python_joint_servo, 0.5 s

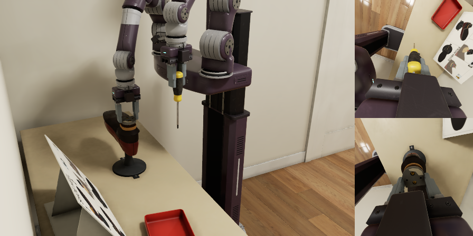R joints -38 37 21 94 0 29 -45, 379 64 236, 0 -1 -100, 99 -10 0, 55. L joints 20 -16 26 123 0 46 79, 285 271 416, 0 0 -100, 99 14 0, 29. Torso joints 837. Base. Camera 897 1265 795, -48 -78 -40, -85 53 -1
right.servo_j([-0.672, 0.641, 0.367, 1.640, -0.005, 0.498, -0.794])
right.gripper.move(0.055)
left.servo_j([0.344, -0.284, 0.462, 2.155, -0.007, 0.804, 1.372])
left.gripper.move(0.029)
torso.move(0.837)
base.move(0.000, 0.000, 0.000)

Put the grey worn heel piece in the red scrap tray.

right.servo_j([-0.739, 0.597, 0.386, 1.543, -0.002, 0.623, -0.683])
right.gripper.move(0.044)
left.servo_j([0.620, -0.293, 0.415, 2.232, -0.004, 0.781, 1.095])
left.gripper.move(0.000)
torso.move(0.840)
